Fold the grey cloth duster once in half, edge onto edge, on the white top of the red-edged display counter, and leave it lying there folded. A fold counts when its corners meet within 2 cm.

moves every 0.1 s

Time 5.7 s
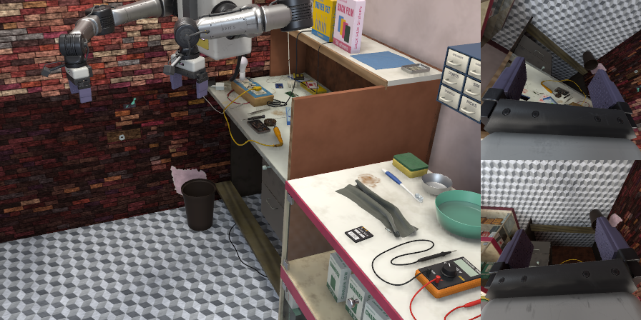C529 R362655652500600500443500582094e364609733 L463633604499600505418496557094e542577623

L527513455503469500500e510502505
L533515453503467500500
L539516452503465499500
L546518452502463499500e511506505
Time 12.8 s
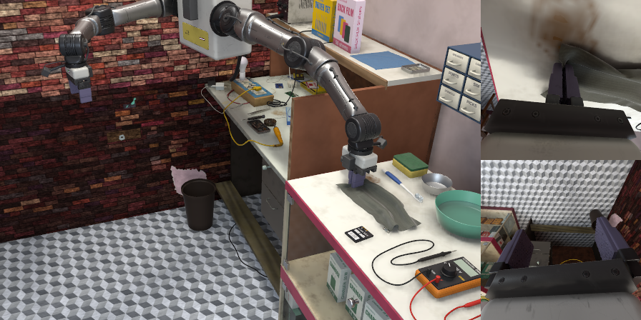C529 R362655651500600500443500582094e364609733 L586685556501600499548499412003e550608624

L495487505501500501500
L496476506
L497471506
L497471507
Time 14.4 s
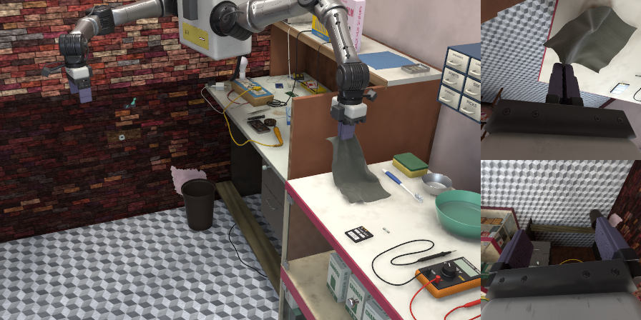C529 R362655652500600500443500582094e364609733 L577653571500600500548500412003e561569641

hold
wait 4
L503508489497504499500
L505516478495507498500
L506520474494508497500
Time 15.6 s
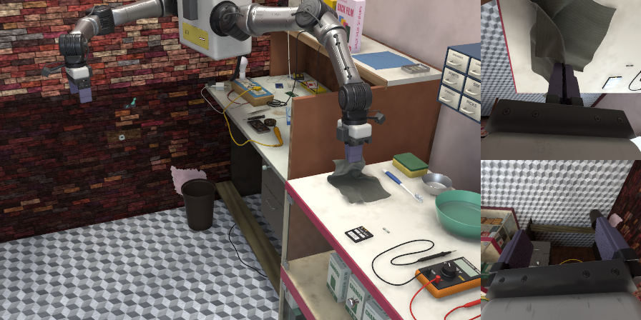C529 R362655652500600500443500582094e364609733 L582666555507598483537482409003e559584633

L509522476489500496500
L508520480492500497500
L507518483494500497500
L507517485496500498500
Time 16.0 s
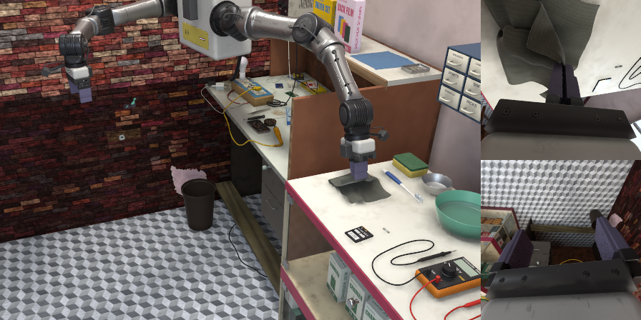C529 R362655652500600500443500582094e364609733 L585674546511595471535469412003e556594629

L506517487496500498500
L503510492
hold
L501500499
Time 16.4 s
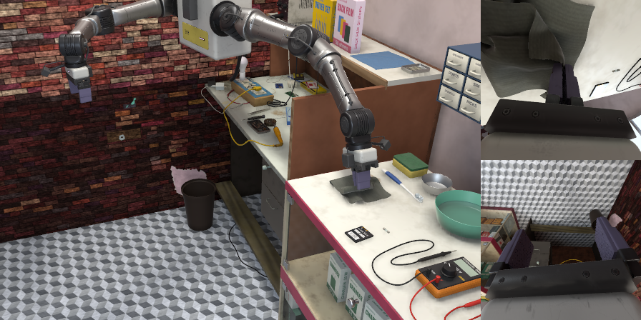C529 R362655652500600500443500582094e364609733 L587679543513594468535466413003e554601626

hold
hold
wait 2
L500500500500500500540
L500500500500500500540
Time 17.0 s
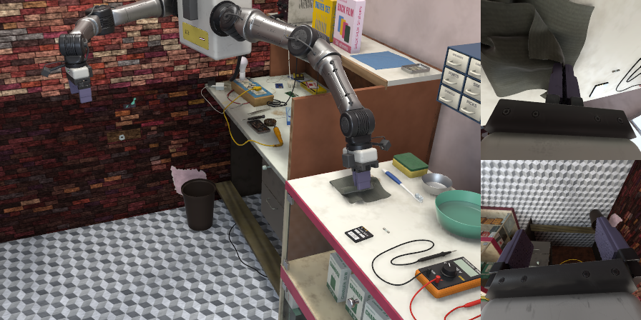C529 R362655652500600500443500582094e364609733 L587679543513594468535466413003e554601626

L500500500500500500540
L500500500500500500540
L500500500500500500540
L500500500500500500540
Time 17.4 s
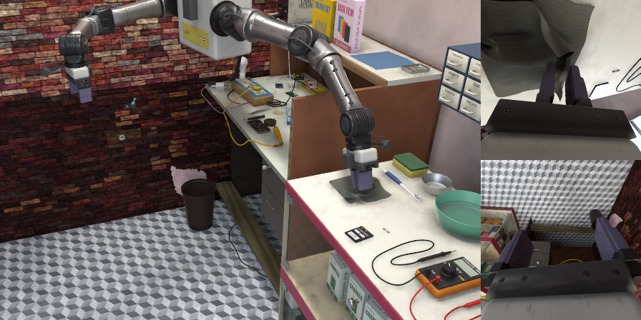C529 R362655652500600500443500582094e364609733 L587679543513594468535466413023e554601626

L500500500500500500540
L500500500500500500540
L500500500500500500534
hold
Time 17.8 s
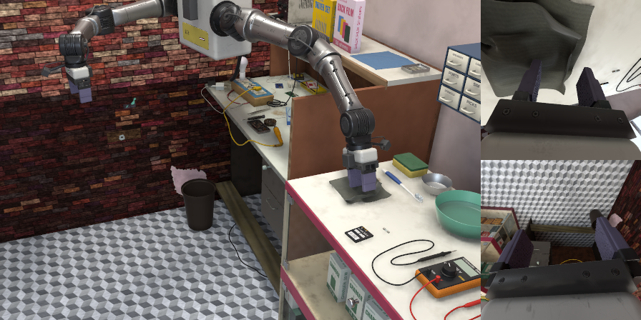C529 R362655652500600500443500582094e364609733 L587679543513594468535466413059e554601626

hold
hold
hold
hold
L499492503
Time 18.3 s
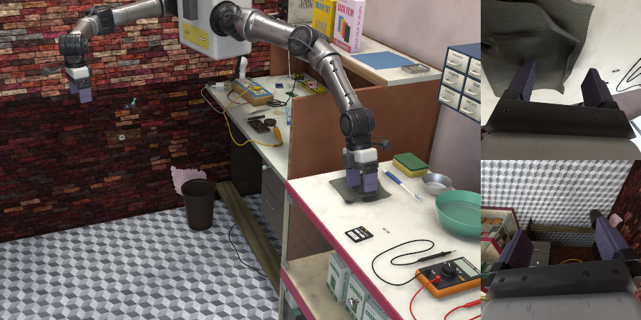C529 R362655652500600500443500582094e364609733 L587679543513594468535466413070e554601626

L497477509
L494467512502502501505
L491469512505506504500
L487476512508510507511
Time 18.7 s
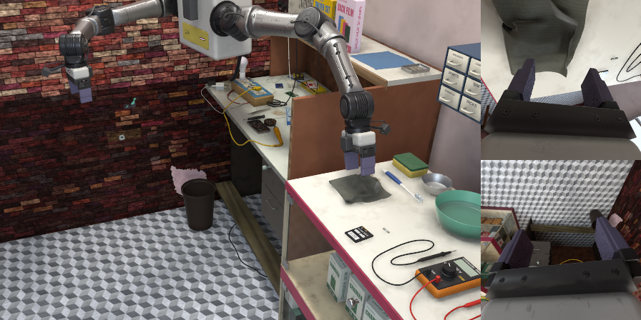C529 R362655651500600500443500582094e364609733 L584667547508596472531471409071e558589631

L486479513510512509500
L486480513511513509517
L486480513512514509500
L485480513512514509508
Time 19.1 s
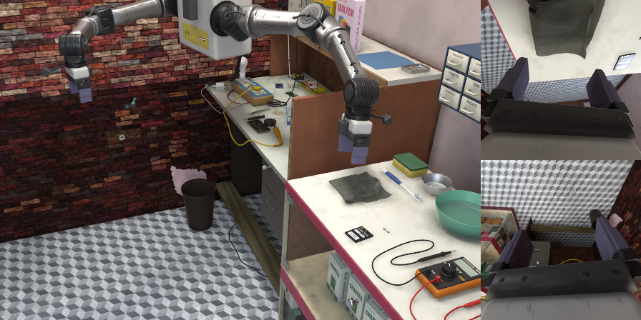C529 R362655652500600500443500582094e364609733 L578658553492599487515489402092e560587633

L485480513512514509500
L489484510509511507500
L494492505505505504500
hold
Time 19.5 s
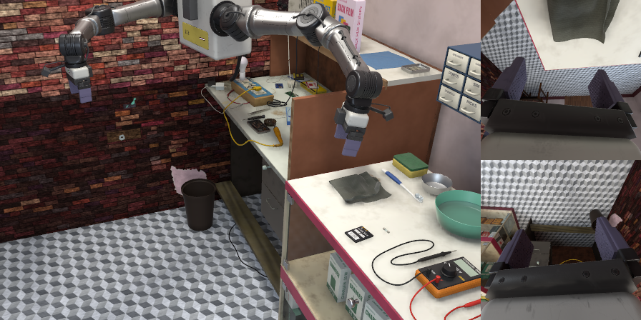C529 R362655651500600500443500582094e364609733 L574653556483599499503500400094e559588633

hold
hold
L506508499499496498460
L511516498498492497460
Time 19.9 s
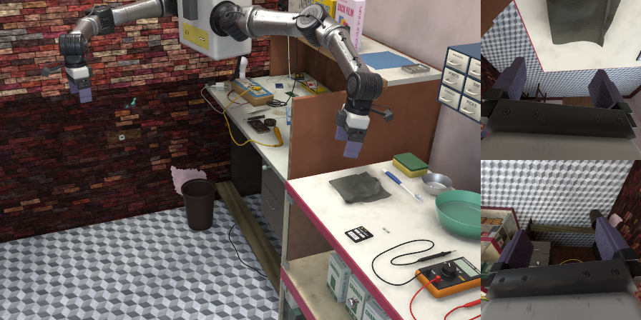C529 R362655651500600500443500582094e364609733 L576655556484599498507499400094e559588633

L513520497497489496460
L513520497497489495460
L513519497497489495460
L513519498497489496460
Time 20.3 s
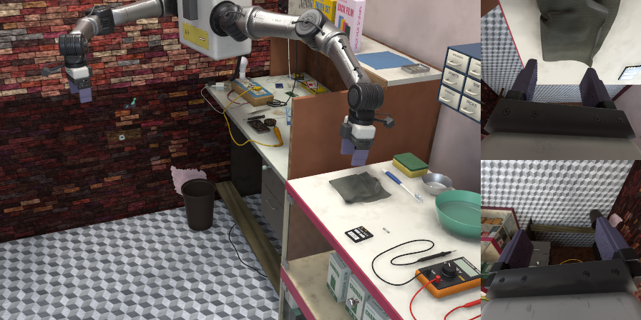C529 R362655651500600500443500582094e364609733 L581663555491599492523494403060e559591632

L513519498497489496460
L513519498497490495460
L513519497497490495460
L513518497497489495462
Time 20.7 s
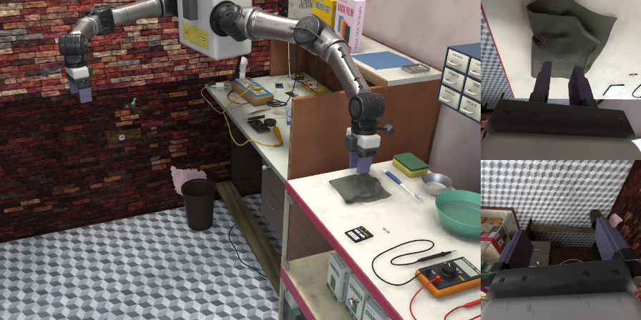C529 R362655652500600500443500582094e364609733 L587672554499599487537488408024e558595630

L513518497497489496500
L513518497497490496500
L512518496495494496500e499513498
L512516494492498496500e503510502
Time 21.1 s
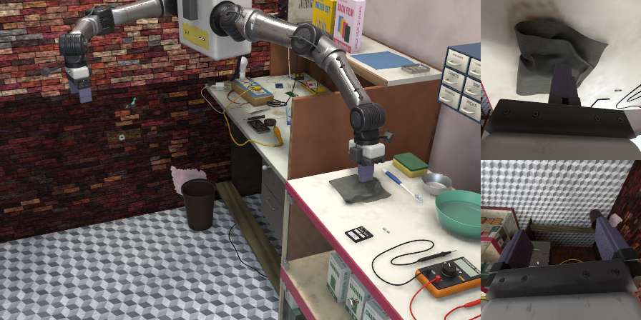C529 R362655651500600500443500582094e364609733 L592679552507598481547480414000e556600628

L513512492489500496500e504506503
L515509490488500495500e504506502
Re500501501 L517505488486500495500e505506504
Re501500500 L518501486484500495500e507506506
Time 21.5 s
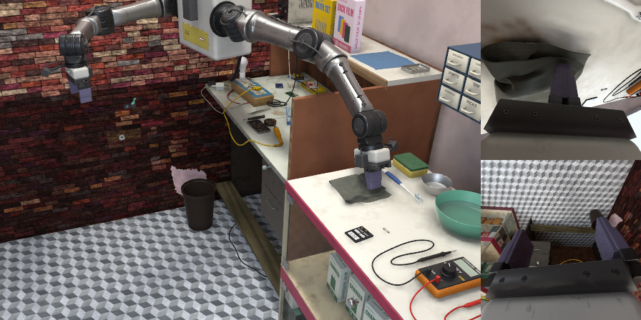C529 R362655652500600500443500582094e364609733 L598682548513592464545462419000e558603630

L519498487483500494500e509505508
L516498488484500494500e508506506
L511500493490500495500
L504500497496500498500
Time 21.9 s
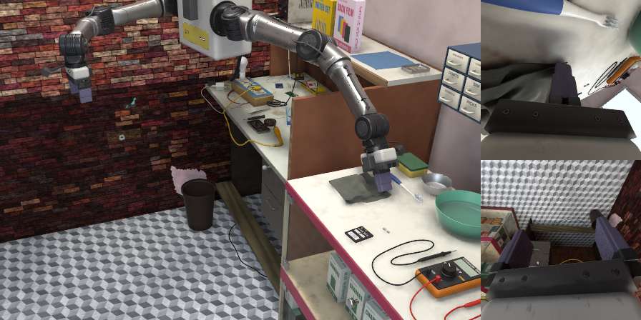C529 R362655652500600500443500582094e364609733 L604682544520583448541445428000e561605632

hold
hold
L499486501503500501500
L497472502507501503510e507486507
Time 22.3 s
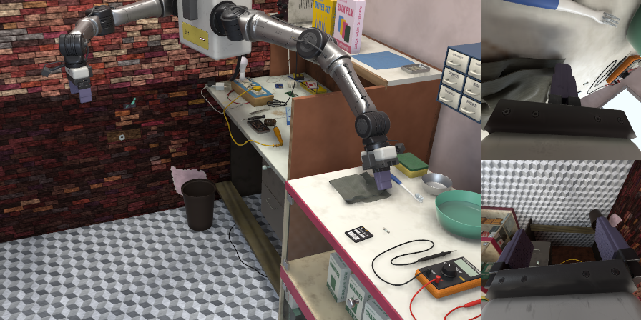C529 R362655652500600500443500582094e364609733 L603678544519584450542447426000e561604632

L493468503509503504500e507484507
L488473505510506504527
L482480509511509505500
L479483510511511506540
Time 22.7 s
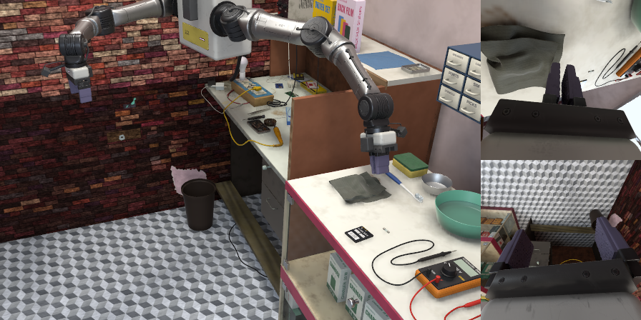C529 R362655652500600500443500582094e364609733 L598668547509592461537461416012e564598635

L477484511511512506536
L478484512512512505540
L478485512512512506535
L477485511512513506540
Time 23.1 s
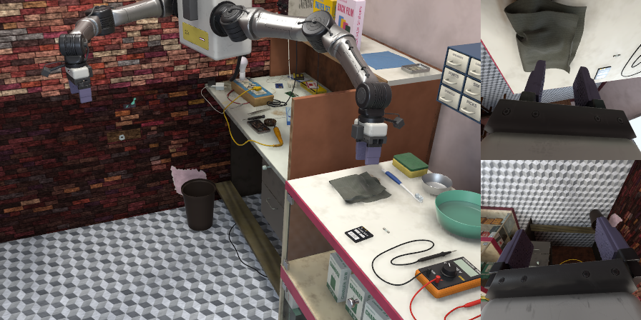C529 R362655652500600500443500582094e364609733 L589661551496597476524478405048e564594636

L477484512512513506534
L478484512512512506540
L478485512512512506532
L479486511511511506500
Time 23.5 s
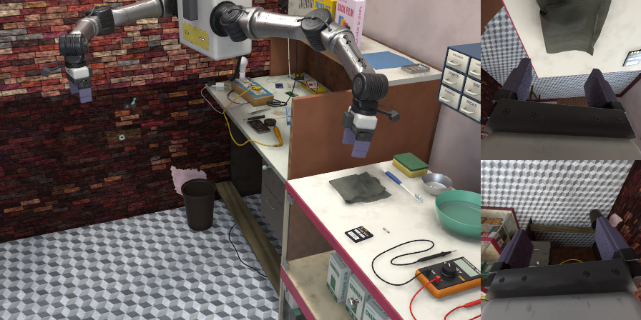C529 R362655652500600500443500582094e364609733 L581655555486599492510493401080e563592635

L486491507507507504500
hold
hold
hold
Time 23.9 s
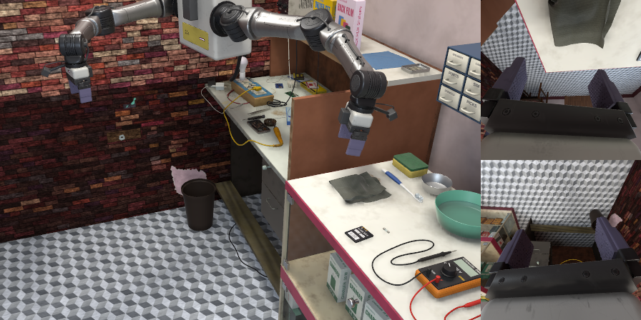C529 R362655652500600500443500582094e364609733 L577653557483598499504500400094e562592635

L504509494496496497460
L509519488492492495460
L512524486491490494460
L512523486491490493500
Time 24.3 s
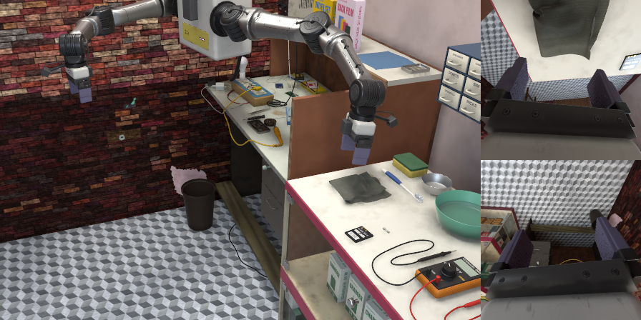C529 R362655652500600500443500582094e364609733 L581661553490599488514489402086e562594634

L512522485490490492460
L512522485490490493460
L512523485490489493460
L513523486490489493460
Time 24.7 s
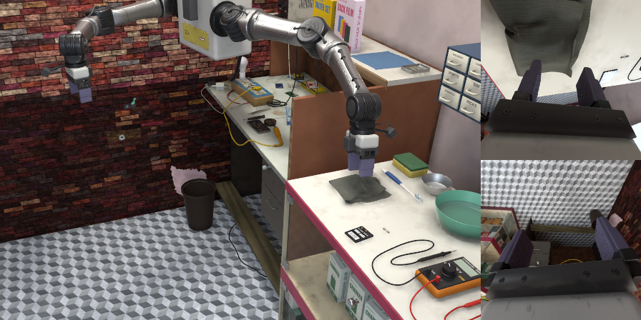C529 R362655652500600500443500582094e364609733 L586670546503596474527474407051e560597632

L512523486490490493462
L511522487491491494500
L508522489495494496500
L506519491
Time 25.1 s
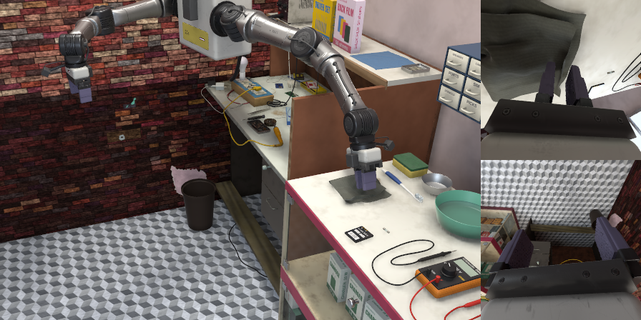C529 R362655652500600500443500582094e364609733 L590680542513593466534463414016e556604628

L503512491499500499500
L502508493
L502506496
L501504499
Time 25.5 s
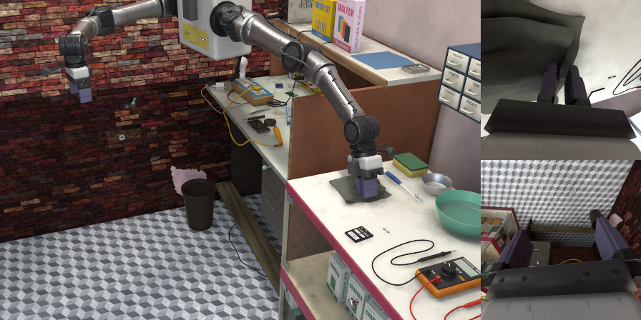C529 R362655651500600500443500582094e364609733 L591683539513593465534462414016e549611623

hold
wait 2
L499501500
L500502500500500500484
hold
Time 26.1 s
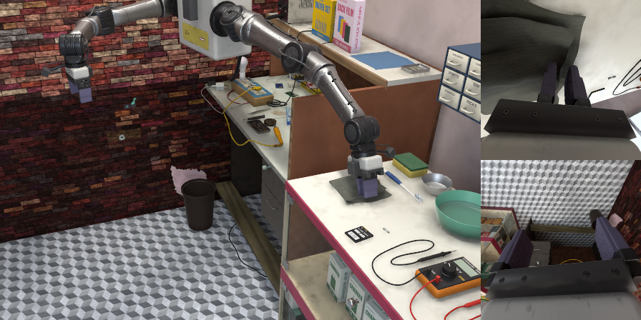C529 R362655651500600500443500582094e364609733 L591683539514593465534462414016e549612623

hold
hold
hold
hold
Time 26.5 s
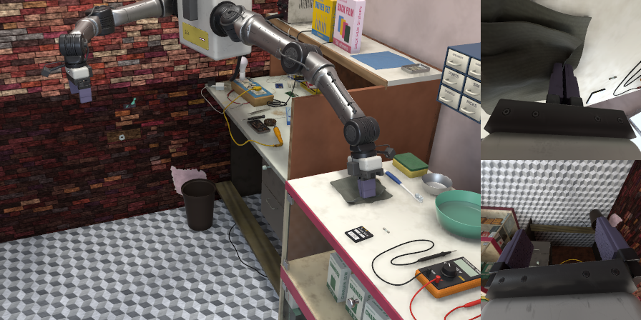C529 R362655652500600500443500582094e364610733 L591683539514593465534462414002e548612623

hold
L500497500
L501493499499500499500
L503491497497500499500
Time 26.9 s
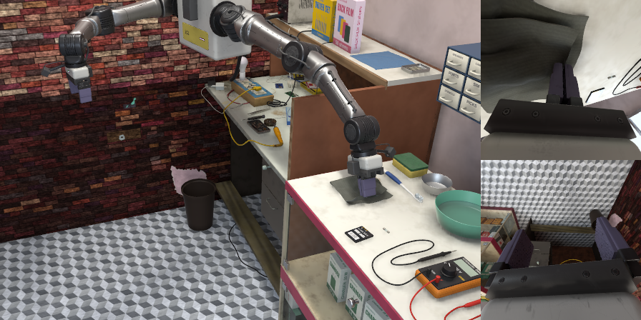C529 R362655652500600500443500582094e364609733 L591682539514592465534462414002e549610624

L503493496496500499500
L504495496495500499500
L504497495495500498500
hold
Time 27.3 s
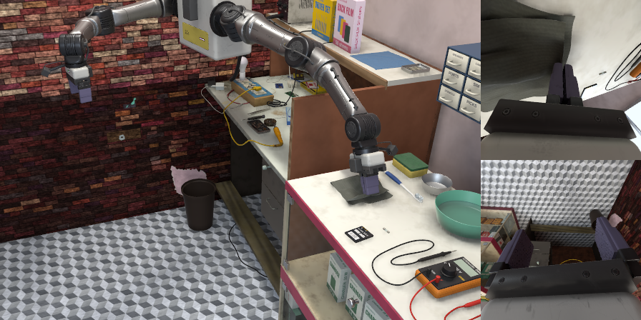C529 R362655652500600500443500582094e364609733 L593680537516590459533456417002e551609625

hold
hold
L501500500
hold
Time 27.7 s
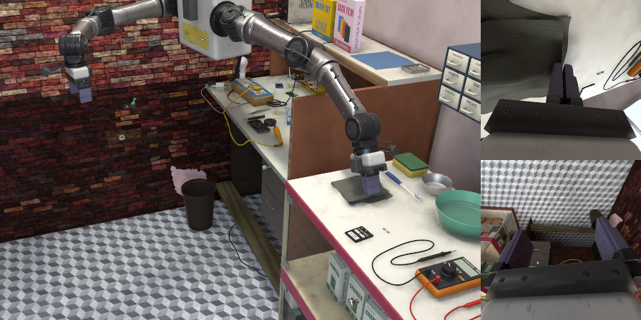C529 R362655652500600500443500582094e364609733 L593680537517589458533455417002e551609625

hold
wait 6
L501500498498500499500
L502500497497500499500
L503500497497500499500
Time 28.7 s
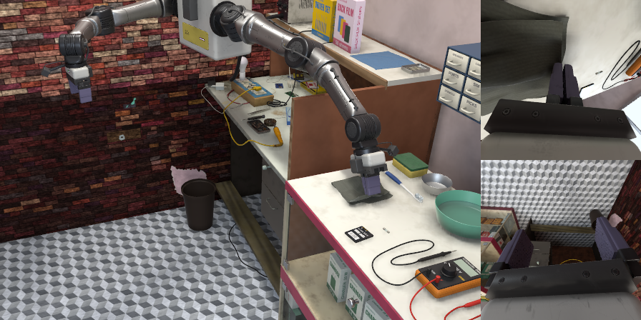C529 R362655652500600500443500582094e364609733 L593680536517588456532453418002e551609625

L503500496497500499500
hold
hold
hold
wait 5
